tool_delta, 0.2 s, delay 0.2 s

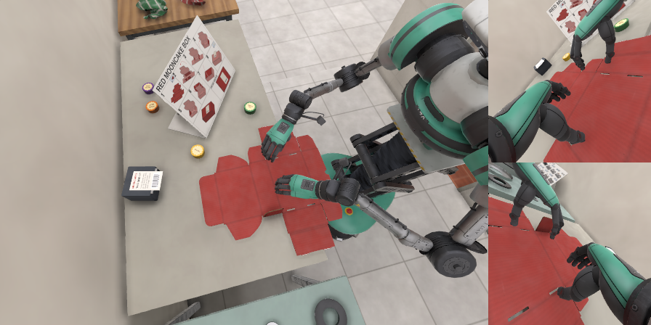R 100 791 389, -17 95 -28, -57 -32 -76, 56, tips 15 11 125, 21 82 126, 4 81 126, -12 81 122, -28 83 109. L 151 792 249, -17 98 9, 91 19 -36, 86, tips 15 4 124, 21 -97 125, 4 -97 125, -12 -97 122, -28 -97 106. Base. Camera 1639, -3 91 41, 100 3 0

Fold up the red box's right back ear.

R430511492471507483495t500502500i500498499m500499500r500500500l500501500 L538533528478496488500t500500500i500500500m500500500r500500500l500500500 B500500500
